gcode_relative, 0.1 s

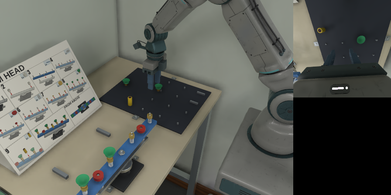R 545 -78 92, -1 1 -100, -1 -100 -1, 46. Base. Camera 97 761 738, 40 -69 -60, -86 -51 2

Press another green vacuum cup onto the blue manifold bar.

G91 G1 X4.3 Y-18.5 Z-6.8
